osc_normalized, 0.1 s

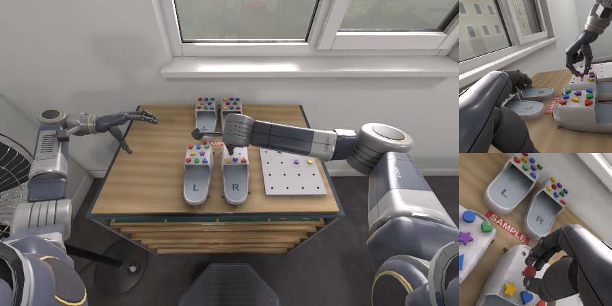R 526 -5 112, 1 -1 -100, 100 0 1, 12, tips 14 32 125, 24 59 125, 6 60 126, -10 41 62, -22 40 56. L 543 298 156, -8 -65 -76, -52 68 -53, 96, tips 15 23 117, 21 -116 118, 4 -117 119, -12 -117 115, -28 -114 95. Base. Head 0 52. Camera 109 1 622, 61 0 -79, 0 -100 0

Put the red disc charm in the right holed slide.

[0.000, 0.002, -0.016, 0.000, 0.000, 0.000, 1.00, 0.000, 0.000, 0.000, 0.000, 0.000, 0.000, 0.000, 0.000, 0.000, 0.000, 0.000, 0.000, 0.000, 0.000, 0.000, 0.000, 0.000, 0.000, 0.000, 0.000, 0.000, -0.99, 0.000, 0.000, 0.000, 0.000, 0.000, 0.000, 0.000, 0.000, 0.000, 0.000, 0.000, 0.000, 0.000, 0.000, 0.000, 0.000, 0.000, 0.000, 0.000, 0.000]
